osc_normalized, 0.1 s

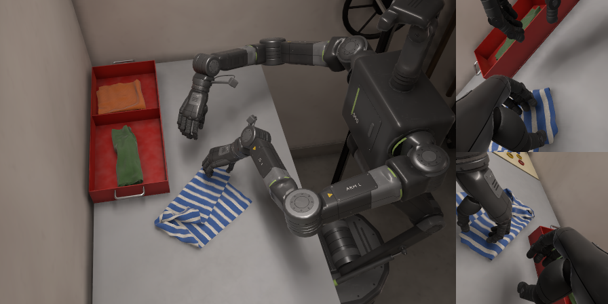R 541 -214 118, 8 12 -99, 55 82 14, 40, tips 15 19 124, 21 74 126, 4 75 126, -13 75 122, -28 76 109. L 487 -101 39, 4 -1 -100, -94 34 -4, 40, tips 15 -19 124, 21 -74 125, 4 -74 125, -12 -74 122, -27 -76 109. Base. Camera 647 752 1234, -13 -60 -79, -98 21 0

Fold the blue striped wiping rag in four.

[0.000, 0.000, 0.000, 0.000, 0.000, 0.000, 0.17, 0.000, 0.000, 0.000, 0.000, 0.000, 0.000, 0.000, 0.000, 0.000, 0.000, 0.000, 0.000, 0.000, 0.000, 0.000, 0.006, -0.008, -0.019, -0.001, 0.002, -0.007, 0.17, 0.000, 0.000, 0.000, 0.000, 0.000, 0.000, 0.000, 0.000, 0.000, 0.000, 0.000, 0.000, 0.000, 0.000, 0.000, 0.000, 0.000, 0.000]
